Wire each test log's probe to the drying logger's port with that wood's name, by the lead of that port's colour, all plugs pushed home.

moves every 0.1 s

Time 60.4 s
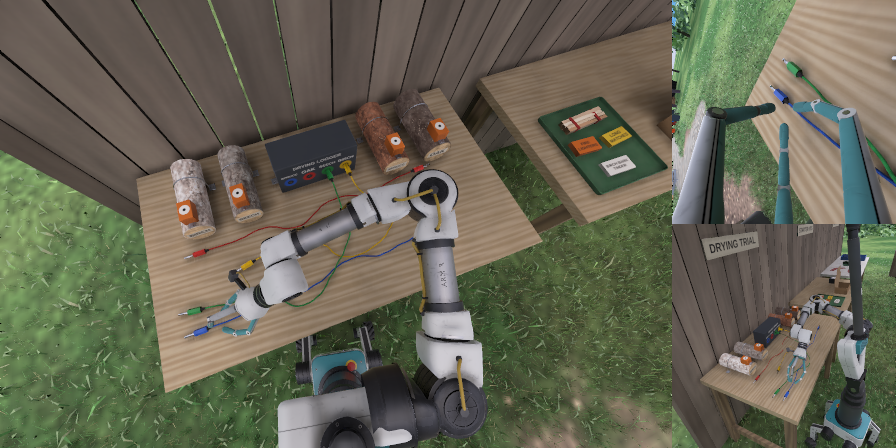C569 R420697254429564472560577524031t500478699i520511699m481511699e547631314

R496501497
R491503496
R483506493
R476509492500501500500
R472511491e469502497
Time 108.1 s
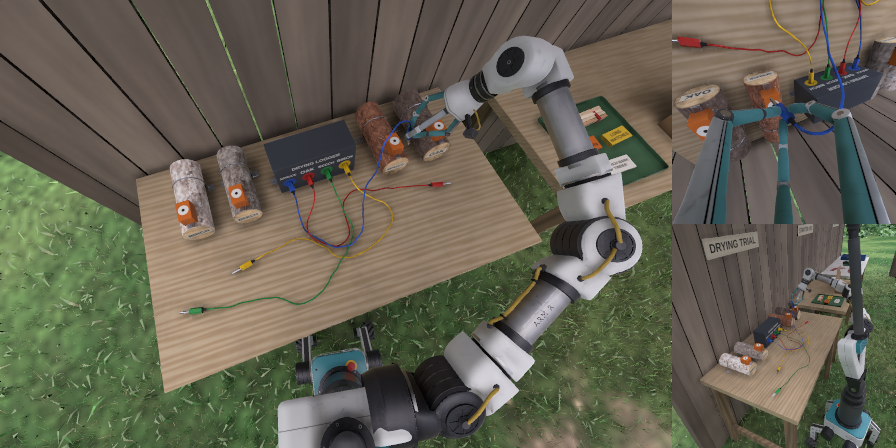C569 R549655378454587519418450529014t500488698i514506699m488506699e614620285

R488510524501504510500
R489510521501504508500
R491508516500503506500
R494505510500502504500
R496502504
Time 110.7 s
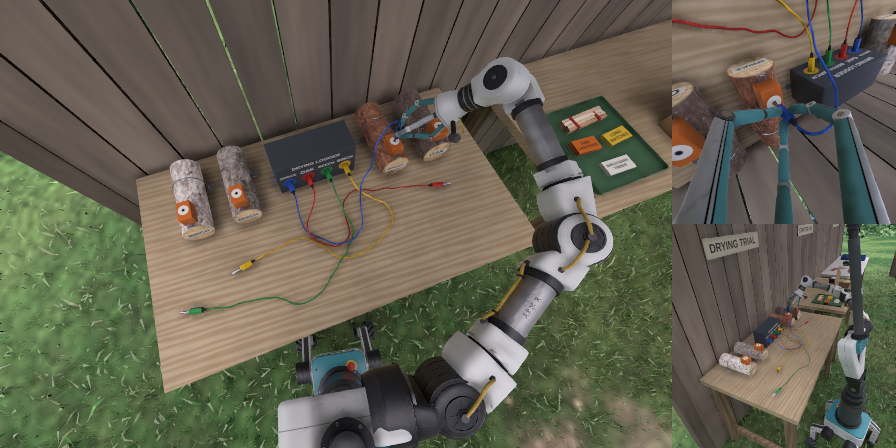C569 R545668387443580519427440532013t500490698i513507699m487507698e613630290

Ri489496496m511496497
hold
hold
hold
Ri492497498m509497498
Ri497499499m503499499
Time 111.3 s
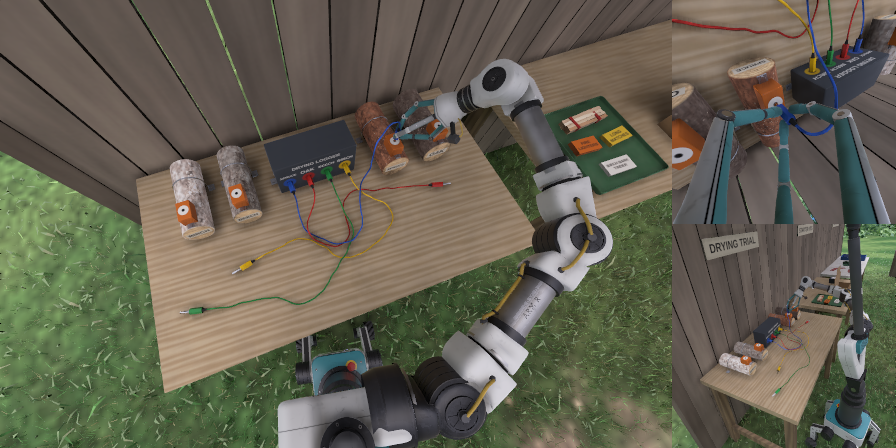C569 R545669387443580519427440532014t500490698i514507699m487507699e613630290

Rt500499500i501500500m499500500
Rt500498500i501501500m499501500
Rt500497500i501501500m498501500
Rt500497500i502501500m498501500
Rt500497500i502501500m498501500
Rt500495500
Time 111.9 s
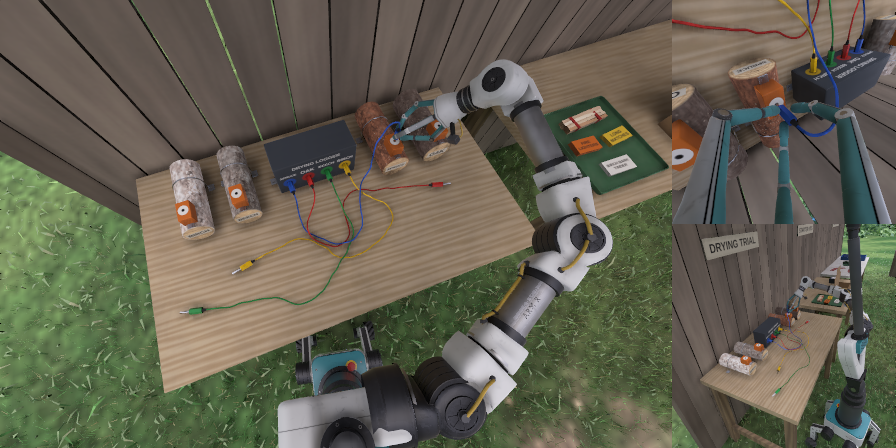C569 R545669387443580519426440532022t500485698i517509699m484509699e613630289

R498498499500500499500t500495501i500501500
R495496500498500493500
R492494501497500487500
R488491502496500482500t500499500m499501500
R488491501497500482500
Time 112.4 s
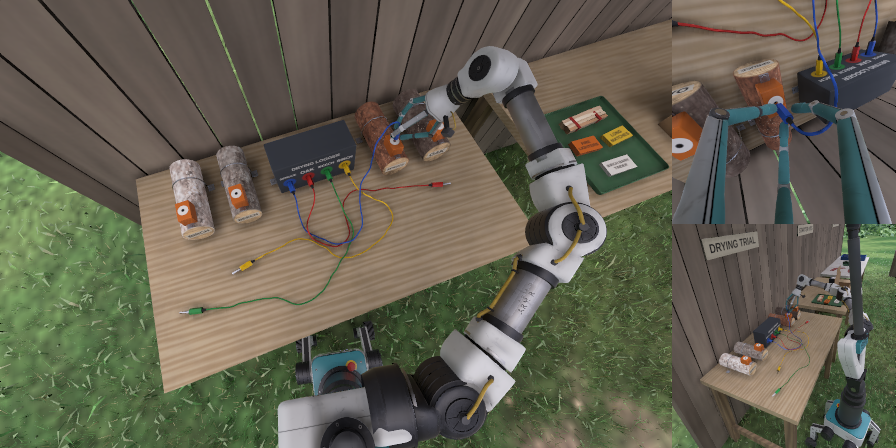C569 R543668388456588515418453534026t500481699i517510699m483510699e607625293

R492493500498500487500
R497496499499500493500
R500498499
Rt500502500i499499500m502499500
Rt500504500i497498500m504498500
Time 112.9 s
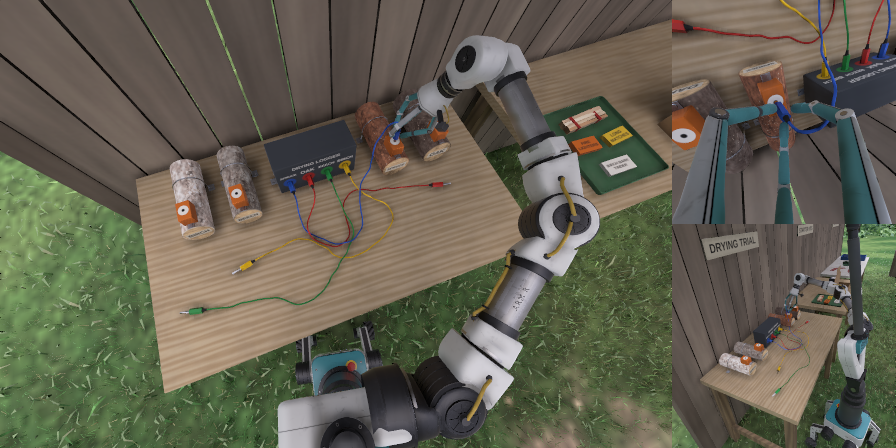C569 R543667388464592514415461534025t500482699i516509699m484510699e601621296

Rt500504500
Rt500504500i497498500m503498500
Rt500499500i497498500m503498500
Rt500499500i497498500m503498500
Ri497498500m503498500
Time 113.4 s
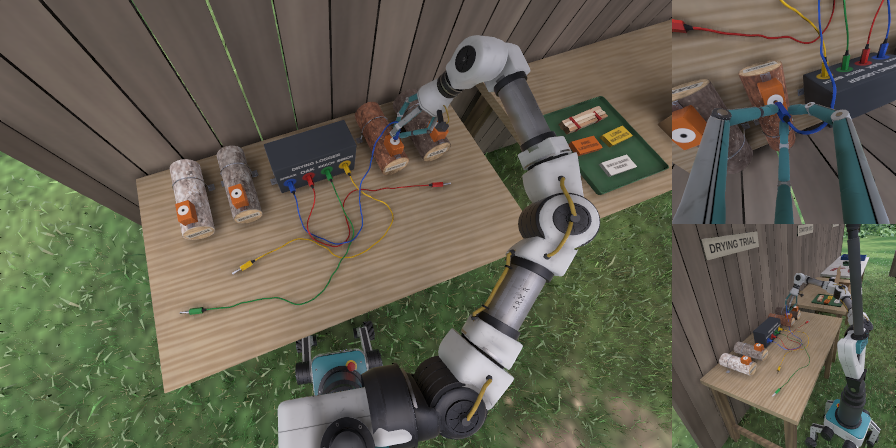C569 R543667388464592514415461534016t500483699i511506699m489506699e601621296

Ri496498500m503498500
Ri500501500m504498500
Rt500508497i490495496m510494496
Rt500526490i470483484m530483484
Rt500532486i461478477m538478477
R499499498
R500501498t500528488
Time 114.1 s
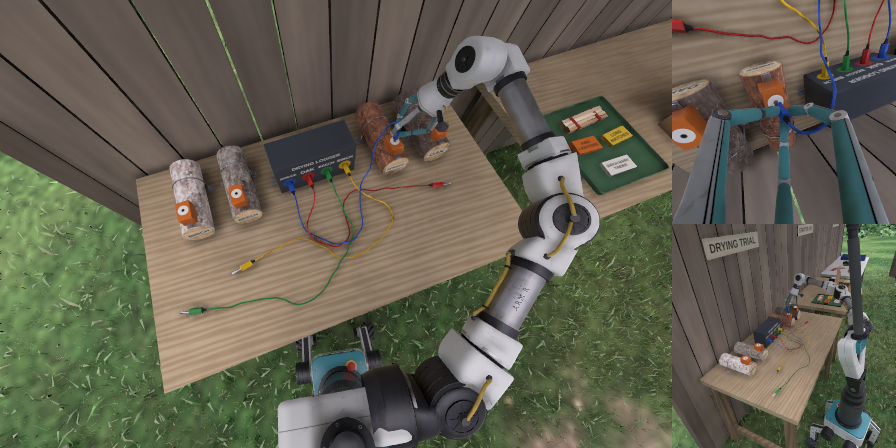C569 R543668388464592514414461534010t500487697i510506698m492505699e601621296

R502505497i462478478
R502508497t500527489
R502511498t500529488i460476476m539476476
R501513498t500532486i455473471m544473471
R501516498t500536483i451470466m549470465
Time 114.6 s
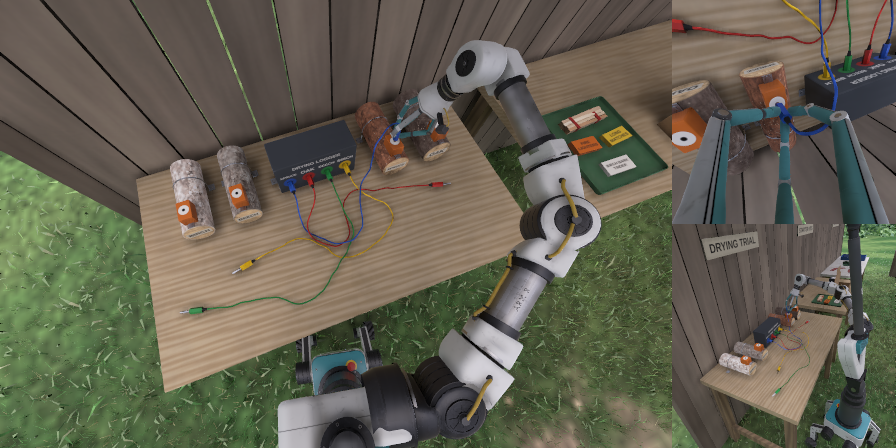C569 R544669388463592515415460534009t500489697i509507698m492506699e603622296

R501518498t500537482i449469464m551469463
R501518498i449468463
Rt500536483m551468462
Rm549468464
Rt500537481i450469464m550469464
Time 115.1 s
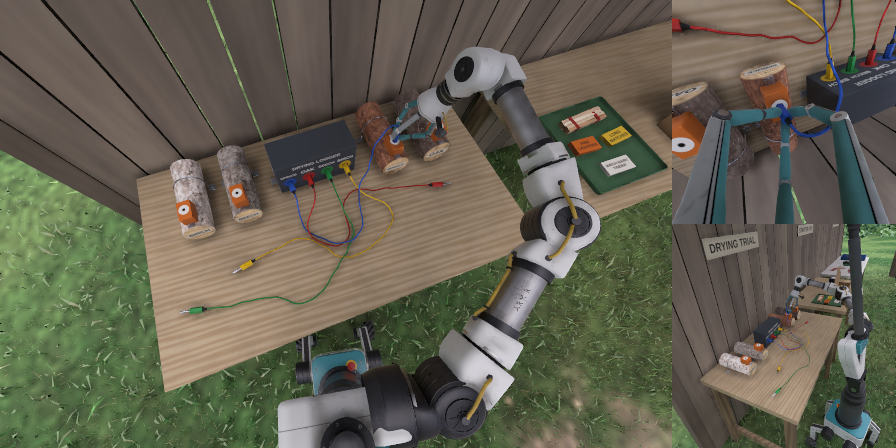C569 R544672389463592515415460534009t500490696i509508698m492507698e604624296

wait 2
R500507498t500535483i451468466m549468465
R500503498t500534484i452469467m548469466
R500501498i453469468m547469467
R500499498t500526489i463476478m537476478
R500499498t500509497i486492495m513492495
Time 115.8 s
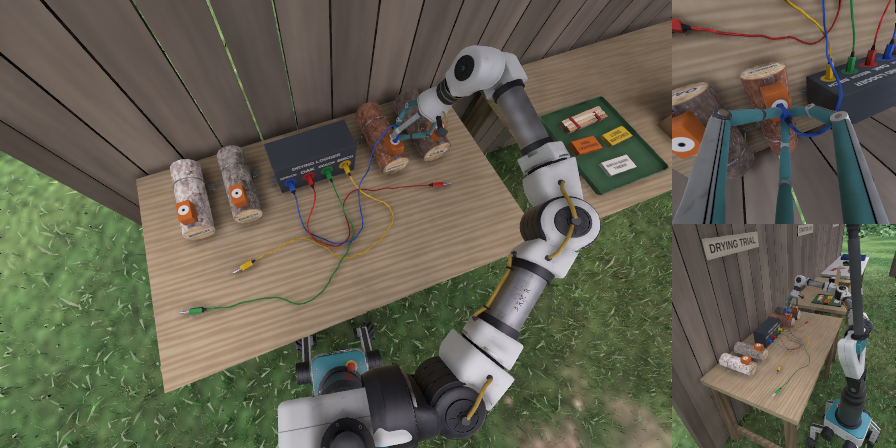C569 R544672388463592515415460534009t500490696i509508698m492507699e603623295

Rt500500499i500501500m500501500
Rt500500499i501501500m499501500
Rt500499500i501501500m499501500
Rt500498500i501500499m499500499
Rt500497500i501500499m499500499
R501495498t500493502i507502500m492503500
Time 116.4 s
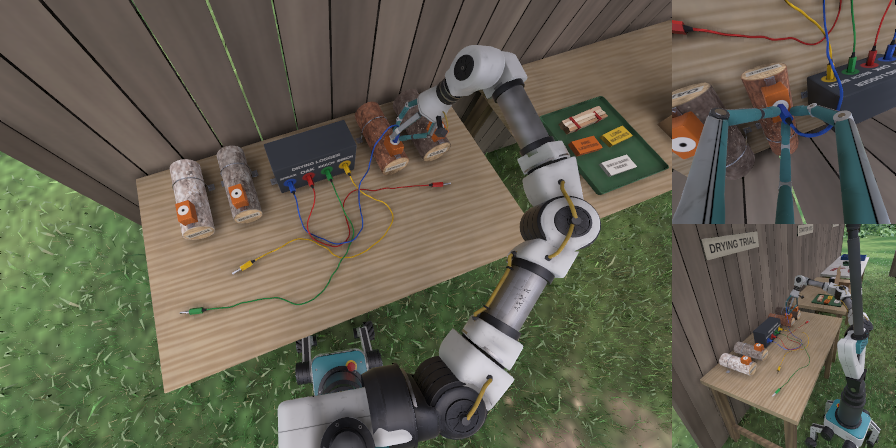C569 R544672388464592514415461534016t500487695i512510698m489510699e603623295

R503490497t500492503m492502501
R507482494500500499500i505501501
R511477491500499498500t500497502
R514476486500497494500i501500500
R515479481499496489500e498483494
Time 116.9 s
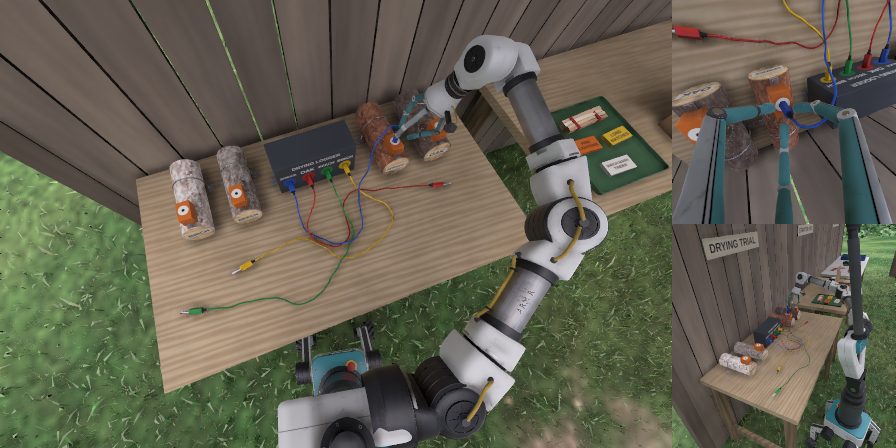C569 R547666386465593514414462534031t500478699i519512699m481512700e604620293

R515487473498493483500e497478492
R514493467498491478500e497478492
R513500465498489474500e496479492
R512505466498488472500
R510510470497488472500
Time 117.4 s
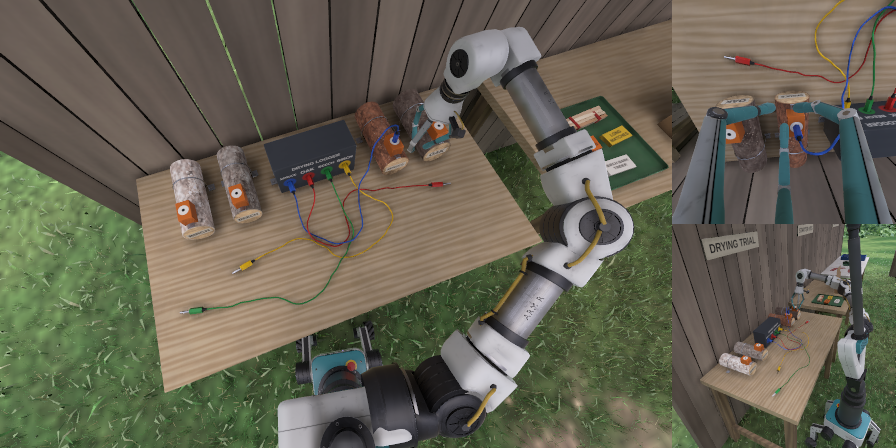C569 R557664372496599509402494521031t500478699i519512699m481512700e603610289

R509515475497489472500
R507520482497489472500
R505523486498489472500
R504525487497488473500
R504527488498488473500
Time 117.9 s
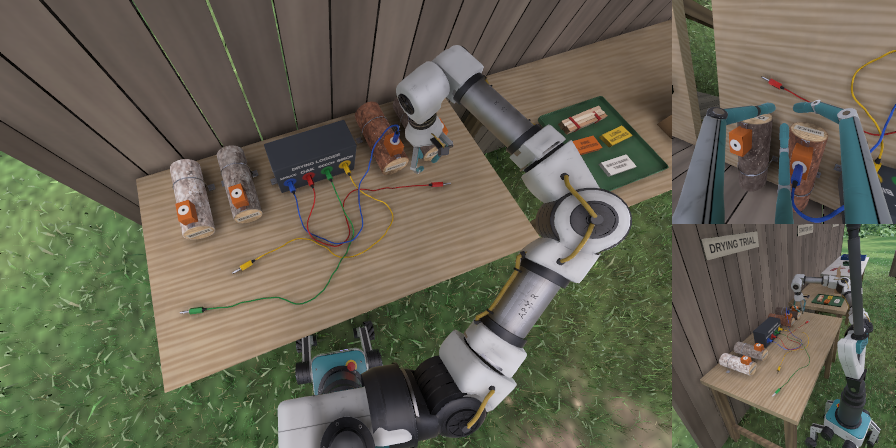C569 R563672364536593509407536503031t500478699i519512699m481512700e597605291

R504528488498489473500
R504529489498489474500
R504531492498490476500
R504534495498491479500e474507517
R503536499499493483500
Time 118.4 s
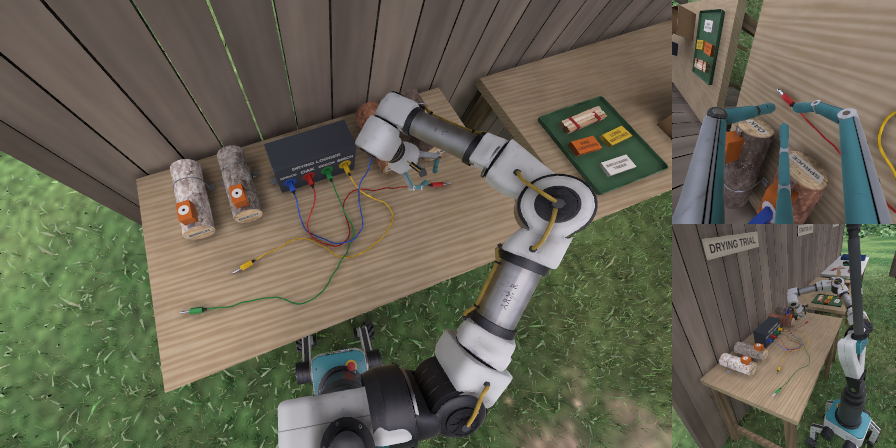C569 R568685361567573515428568488031t500478699i519512699m481512700e586605297

R502534502499495487500
R501527503499496492500
R500518503499498495500
R500509501500499498500
hold
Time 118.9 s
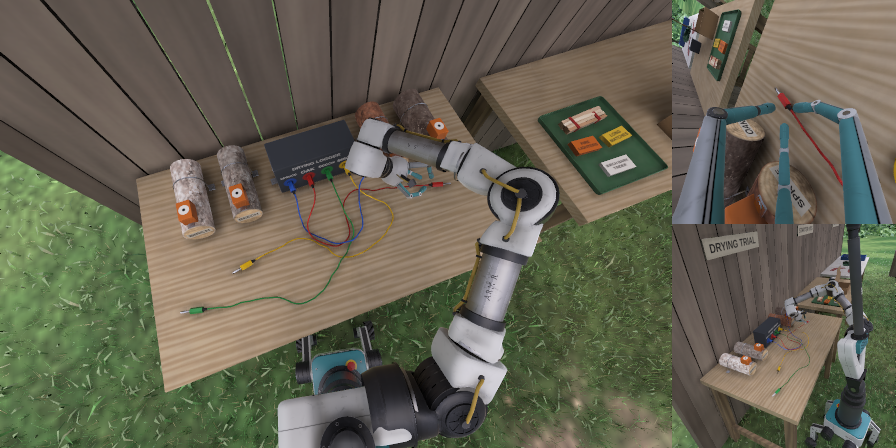C569 R569696363575564518438577483031t500478699i519512699m481512700e580609302

hold
hold
hold
R502500500
R506502501
R514506503
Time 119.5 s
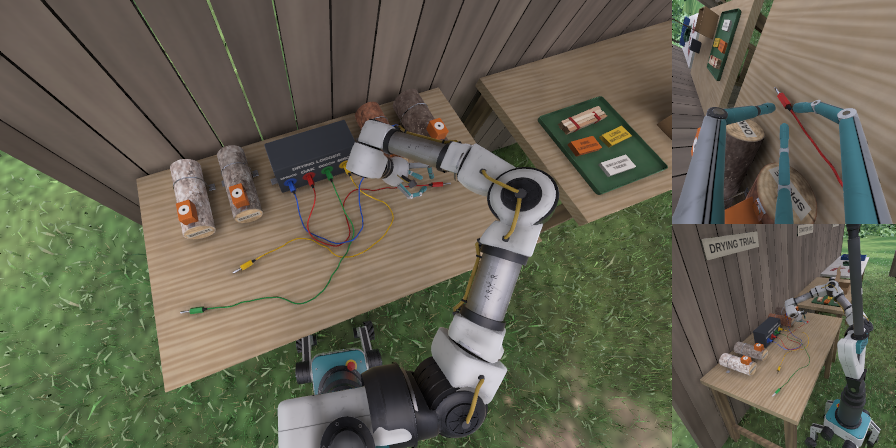C569 R570697363575564518438577483031t500478699i519512699m481512700e580610302

R520510504501500500500
R524513505e518515500
R524513506e521517500
R520513505501500501500e518519500
R515512503e513514500
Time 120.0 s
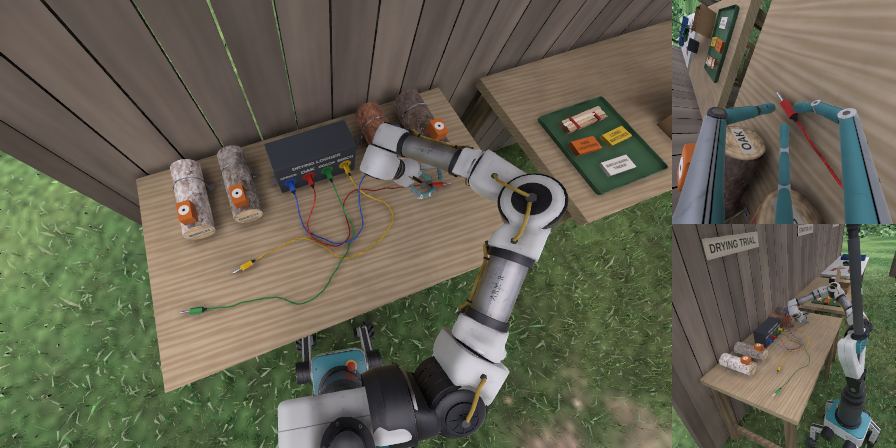C569 R580702366575564518438577484031t500478699i519512699m481512700e588615301

R509511501
R505509500
R502508500
R501505500t500503500i499499500m502498500
R500503499t500505500i497498500m504497500
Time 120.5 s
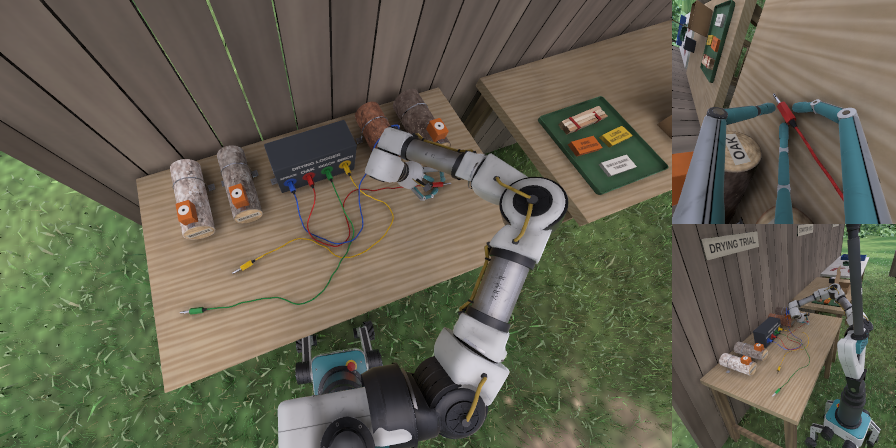C569 R583707366574564519438577484029t500479699i519510699m482510699e589617302

R500503499t500505500i497499501
Rt500505500i497499501m504499500
R500502499t500505500i497500501m504499500
R500502499t500505500i496500501m504500501
R500503499t500505500i499503500m500502500
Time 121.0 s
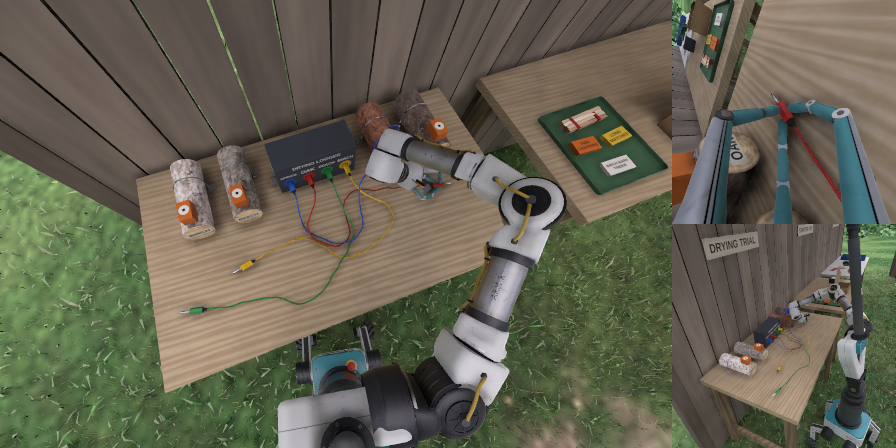C569 R583708367574564519438577485016t500487700i515505699m486505699e589618302

Rt500503499i496501499m504501499
Rt500505498i492500498m507499498
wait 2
R500499499
R500495499
R500486499501501501500
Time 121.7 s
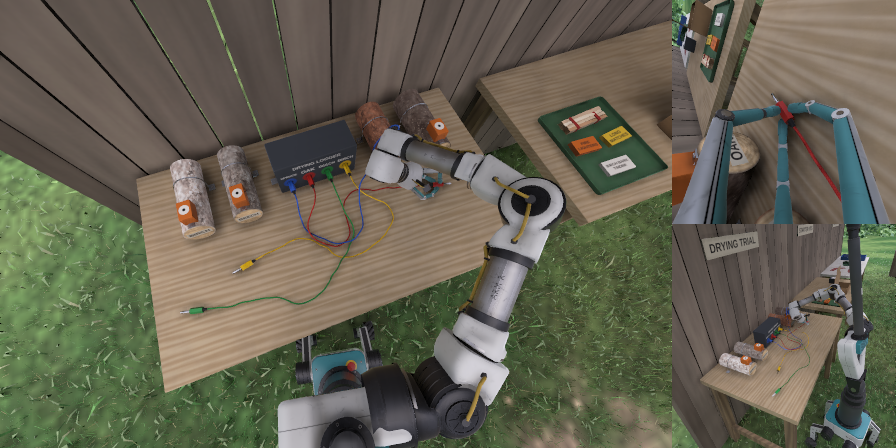C569 R583707367574564519438577484015t500488699i514505699m487505699e590618302

R500474499502502503500i493499498
R501459499504505508500t500501499i493497497m507497497
R503447500506508512500
R505437500509511517500i493497498m508498498e526480475
R506431501511513520500i493498498m507499498e528480471
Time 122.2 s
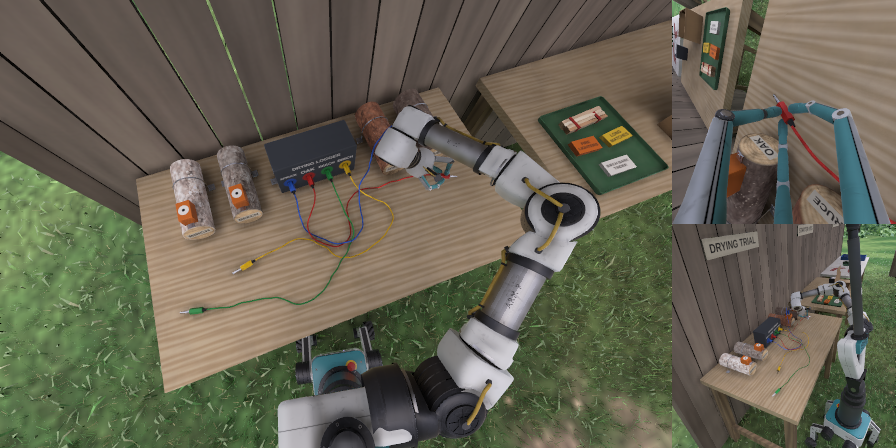C569 R584691367567572517427568495014t500489698i514506699m487505699e597611295

R506430502512515522500
R507434504512515522500m507498498
R505446508512515522500
R504458511513516522500t500501500
R503471514513516523500
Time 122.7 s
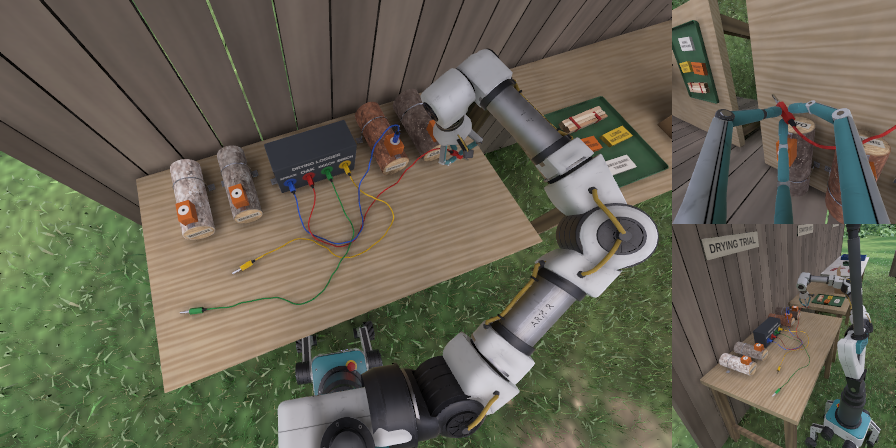C569 R585666370543588519411538524014t500489698i515506699m487506699e607607284

R503479517513516523500
R503483519512515523500i492499498
R502484519513515523500
R501485519513515523500
R502486518513515523500
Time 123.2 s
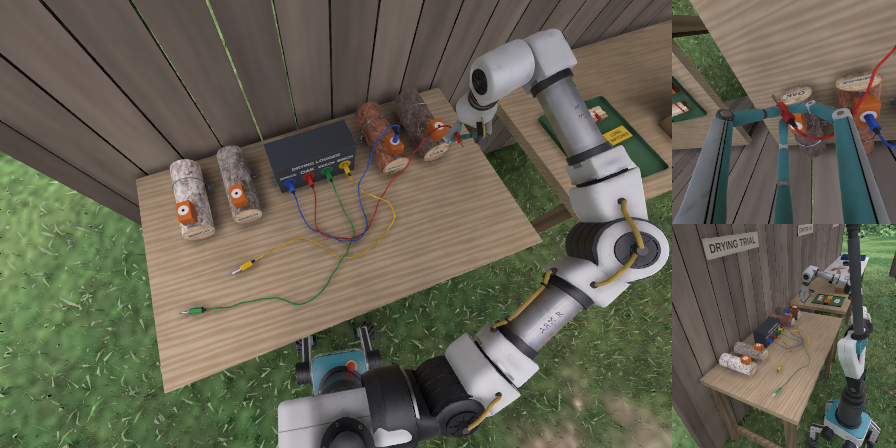C569 R584659379516594530413499550014t500489698i515506699m487506699e614611280

R501486518513515523500
R501487518513515523500e515513492
R501489518512515522500
R499492519511514520500t500501500
R497499520510512517500
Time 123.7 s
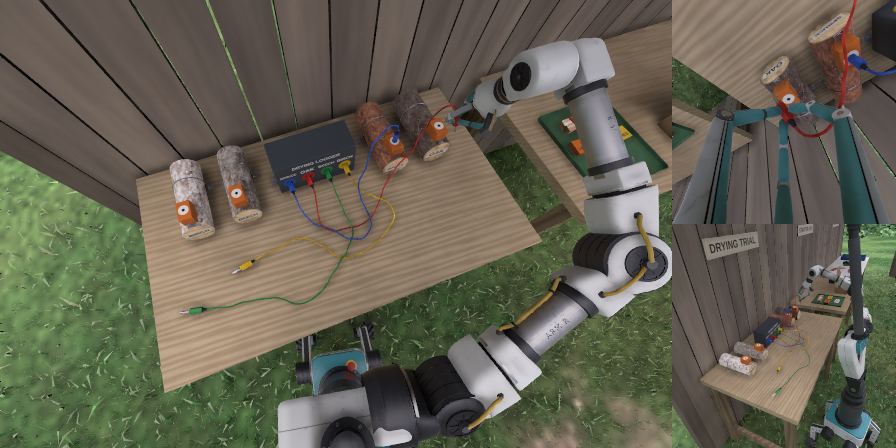C569 R583654389493589546433462564014t500489698i515506699m487506699e620617277

R495505522508509514500m507497497
R494510521507507512500i491499498
R494510519506506510500
R495509515504505507500m507498498
R497505509503503504500
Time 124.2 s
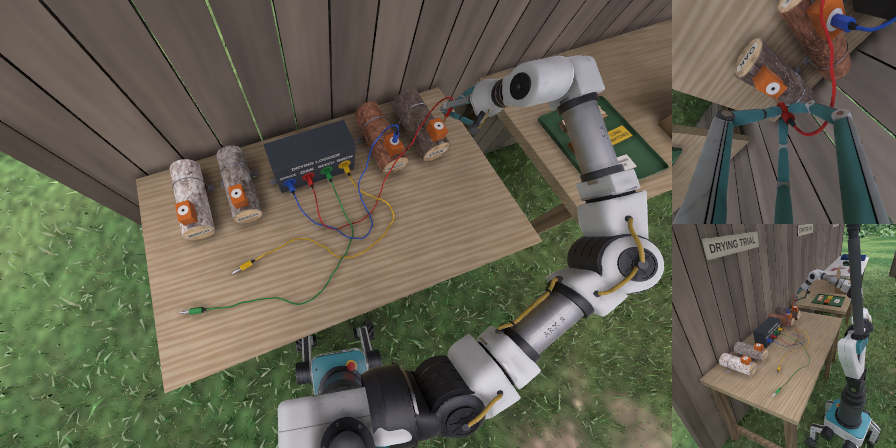C569 R580657399484582555450445566014t500489699i514506699m488506698e621622277

R497502504
R498500501501500501500
R499499499i491500497
hold
hold
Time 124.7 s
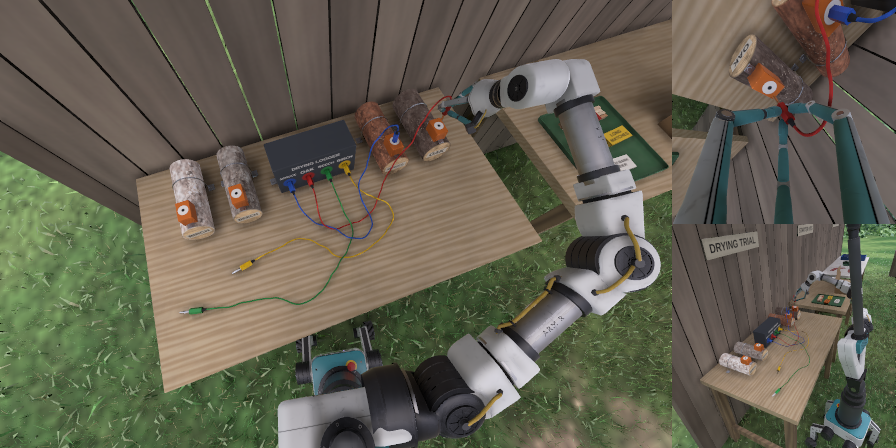C569 R580658401482581557451443566014t500489699i514506699m487506699e621623278

Rm507498498
Rt500502499i489498496m509497497
R499501499499499501500t500503499i488497496m510496497
R500504499498498502500
R501507500496497503500m511496497
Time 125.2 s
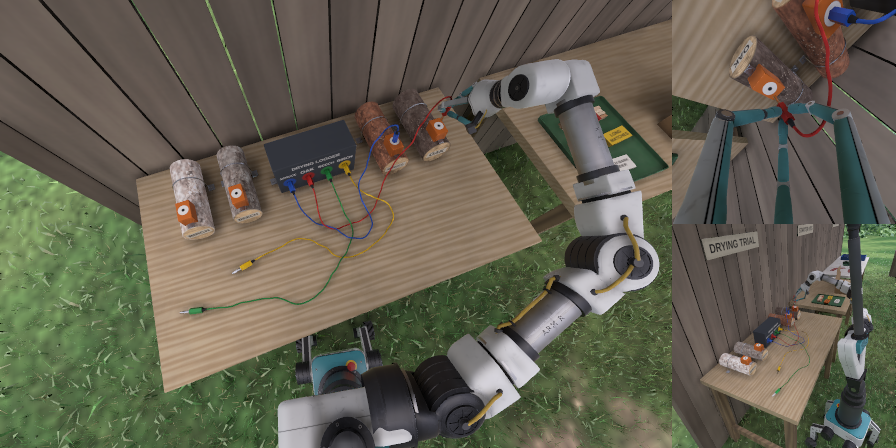C569 R580659401481581555451443566013t500490698i514506699m487506699e621623278

R501508500496497503500
R500507499496497503500
R499507499
R500506499m511497496
R499506498
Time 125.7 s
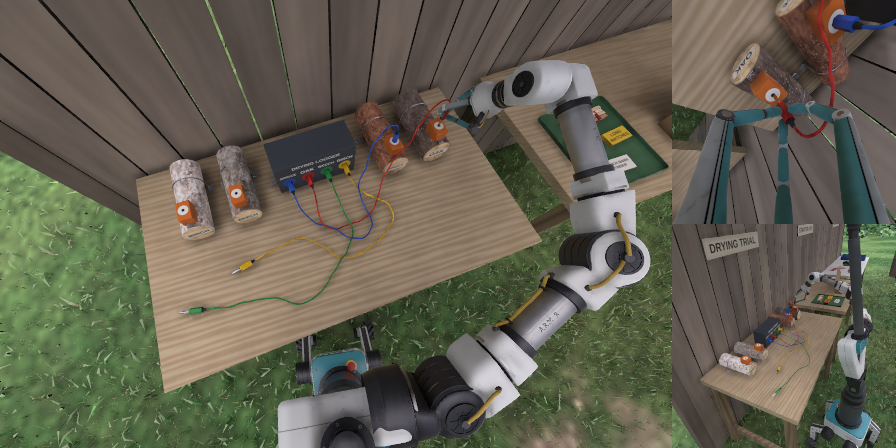C569 R580663401476583551451445567013t500490698i514506699m488506699e620625280

R499506498
R499506498m510497497
R499506498
R500507498
R500506498
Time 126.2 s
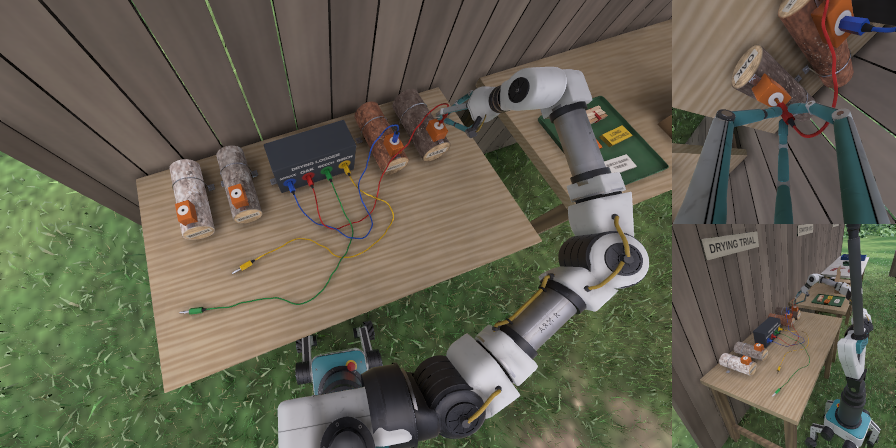C569 R580666401476583551451445567013t500490698i514506699m488506699e621627279

R499506498
R499505498
Rt500501500
hold
Rm511496496
hold
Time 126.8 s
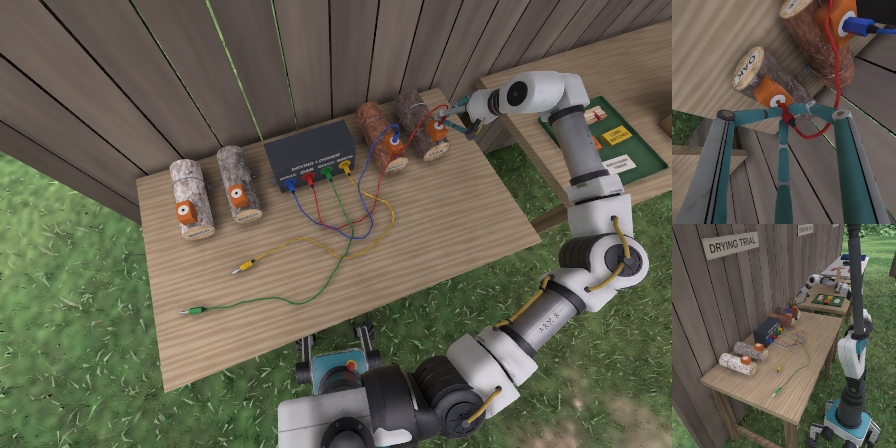C569 R580668401476583551451444567013t500491698i514507699m487506699e622627279

Ri491498497m508497497
Ri497499499m503499499
Rt500499500i501500500m499500500
Rt500498500i501500500m499500500
Rt500497500i501501500m499501500
Rt500497500i502501500m498501500
Rt500496500i503502500m497502500
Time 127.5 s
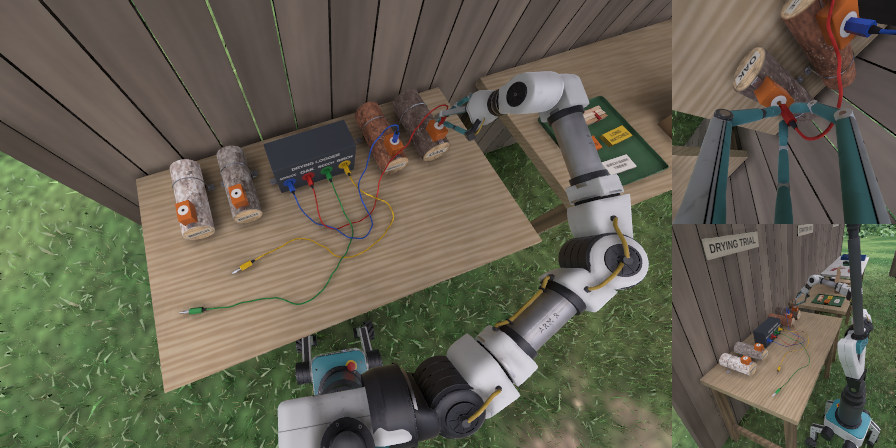C569 R581668400476583551451445567019t500487698i517508699m485508699e622627279

Rt500496500
Rt500495500i500501500
Rt500496501m500501500
R499498499499500500500t500497501
R498496502494500499500
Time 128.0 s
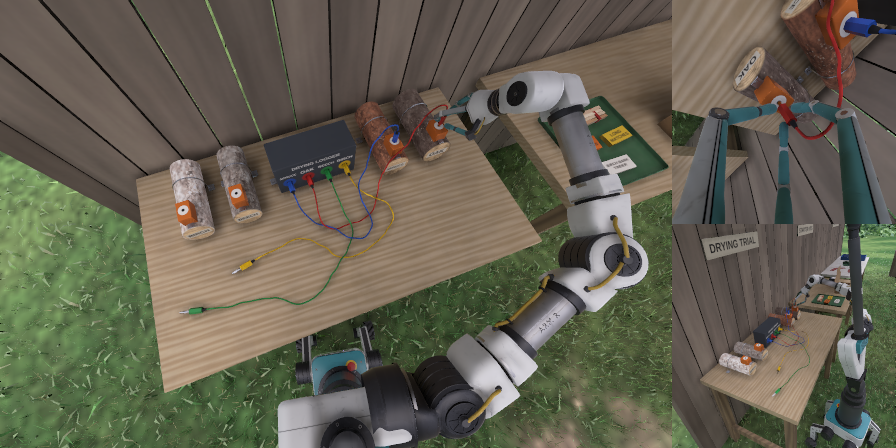C569 R581668400476583550451445568026t500481699i517509699m483509699e622627279

R496494505489499498500
R494492508485499497500
R494491507484499497500
R495492504
R496495501495500499500
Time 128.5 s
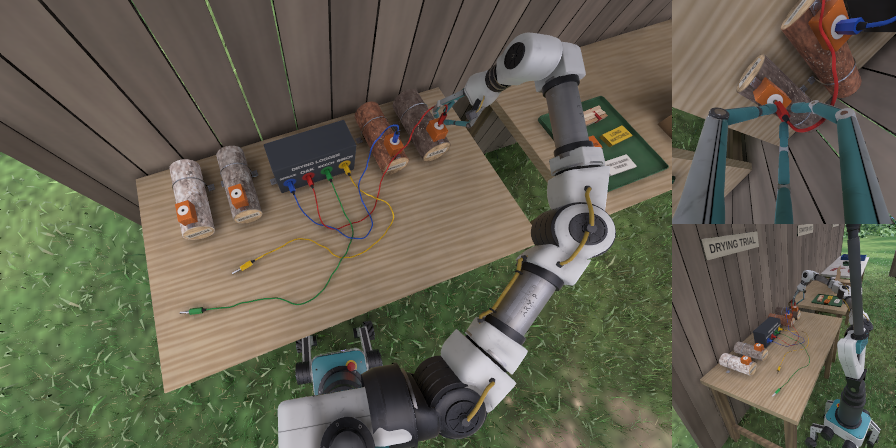C569 R579666402478592533448460576026t500481699i517509699m483509699e607622291

hold
Rt500502500i498500500m501499500
Rt500504500i497499500m503498500
Rt500504500i497499500
Rt500499500i497498500m503499500
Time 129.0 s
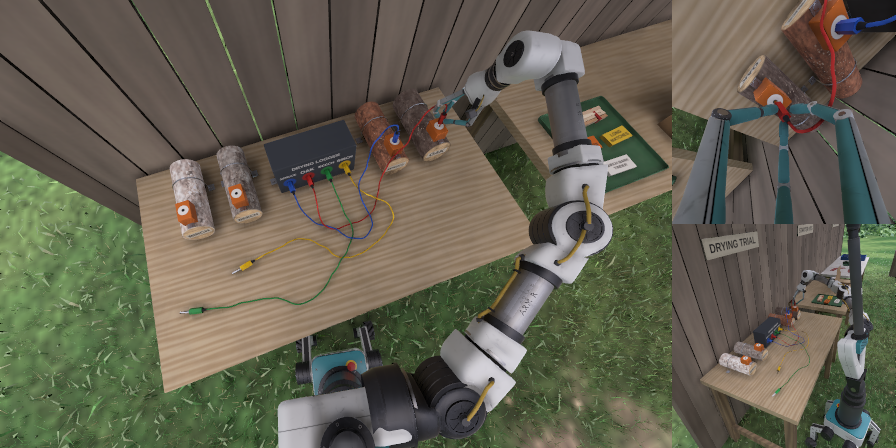C569 R579666402479592532448462577020t500483700i514508699m486508699e606622292

R499498498t500499500i497498501m503499501
Ri497498501m503498501
Ri496498500m504498500
Ri495497500m505497500
Ri495497500m505497500
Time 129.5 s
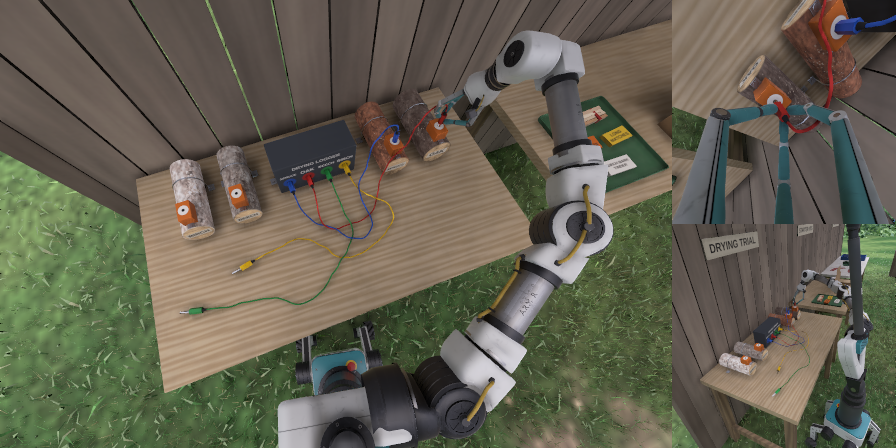C569 R579666402479592532448461577015t500482700i511506700m490506700e606622292

Rt500508498i490494496m510494496
Rt500526490i469482483m531483483
Rt500541480i451473467m548473467
R499499498t500545477i447470461m553470461
R500502497
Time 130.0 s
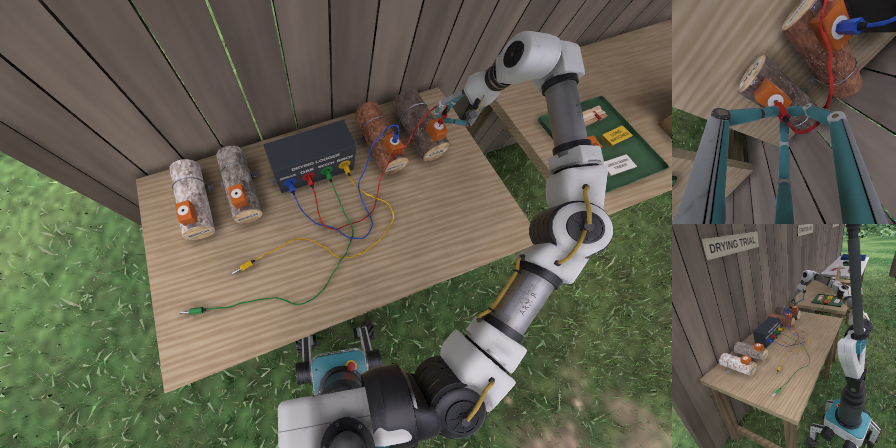C569 R579667402479592532448462577009t500487697i508505699m492505699e606622292

R501505495
R501508495t500541480
R501511497m552469462
R501513497
R500516498
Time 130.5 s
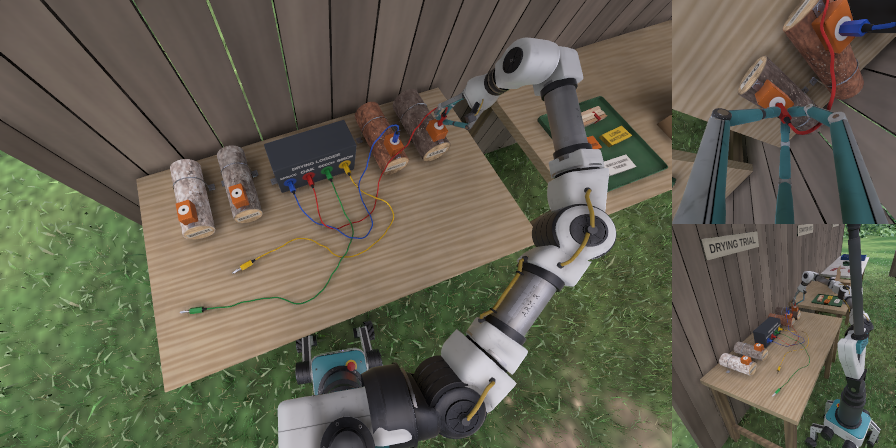C569 R580669402478592533449460576009t500489696i508507699m492507699e609623292

R500517497
R500517497
R501513497
hold
hold
R500507498t500535483i451468465m549468465
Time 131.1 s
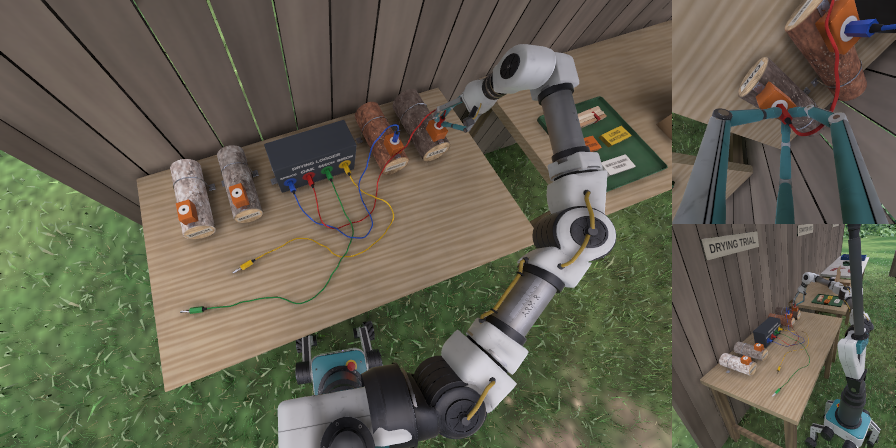C569 R580671402478592534449460576009t500490696i508508699m492508699e610625292

R500503498t500528488i458472473m542472473
R500501498t500524491i464475478m536475478
R500499498t500517494i473482486m527482486
R500499498t500506498i490494497m510494497
Rt500501499i500501500m500501500
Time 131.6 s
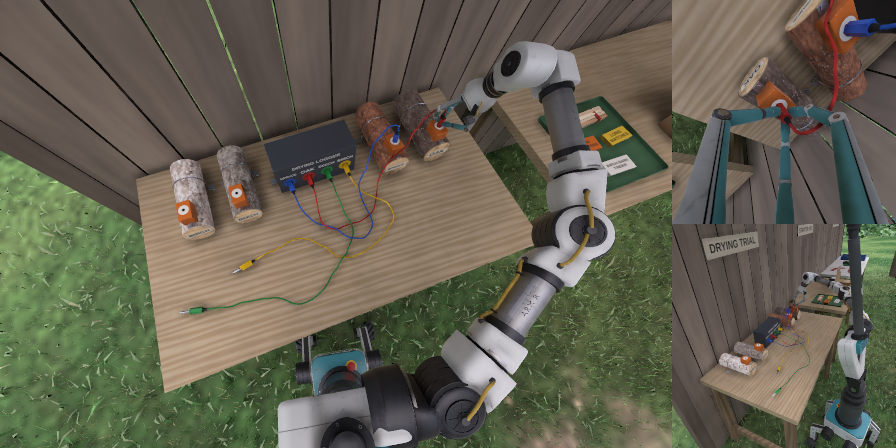C569 R580671402478592533448461576010t500488697i509508700m492508700e609624291

Rt500500499i500501500m499501500
Rt500499499i500501499m499501499
Rt500498500i501500500m499500500
Rt500496500i502501499m497501499
Rt500498500m498501500
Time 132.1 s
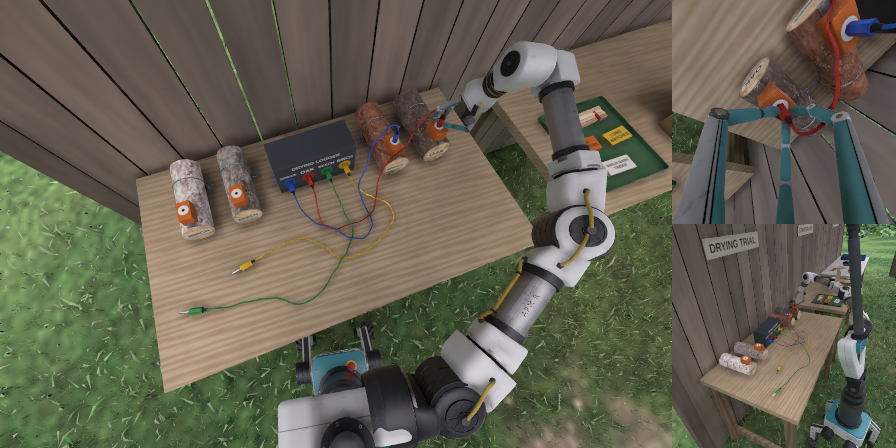C569 R580671401479592532448461577017t500486696i512510700m489510700e609624291

Rt500501500
Rt500500501i504501500m496501500
R499498498t500495502i507501500m493502500
R500494496t500494503m494501500
R501490494t500495502e499495500
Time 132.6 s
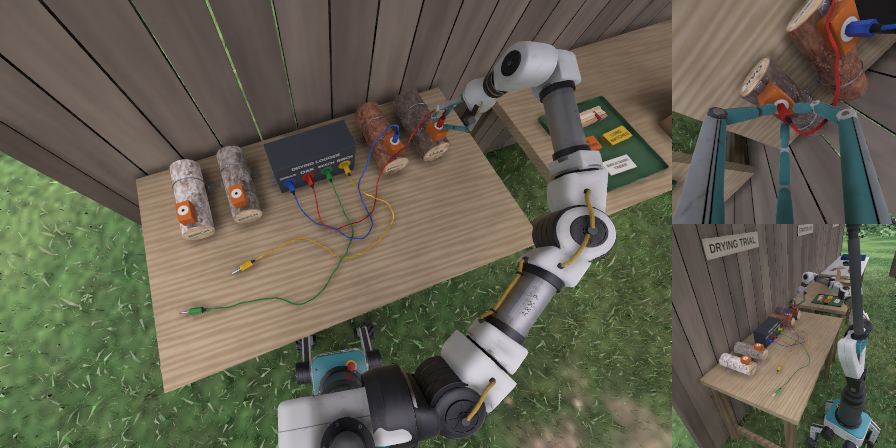C569 R580670401479592532448462577030t500480699i519512699m481512700e609624291

R503482490500499500500t500497501i501500500
R503476485500498499500
R499475478499494498500
R491479472499488496500
R480486466498481494500
